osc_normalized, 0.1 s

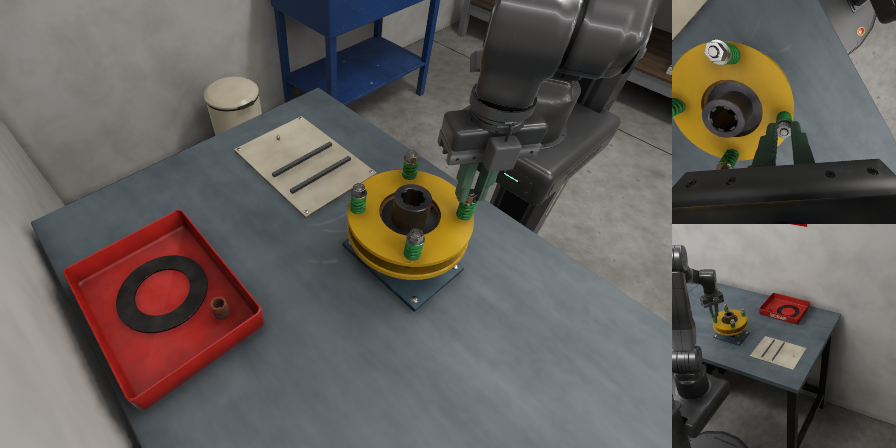R 439 111 168, 0 0 -100, -84 55 0, 16. Base. Camera 843 299 581, -41 -49 -77, -76 65 -1

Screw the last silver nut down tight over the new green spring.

[0.000, 0.000, 0.000, 0.000, 0.000, 0.000, 0.44, 0.000, 0.000, 0.000]
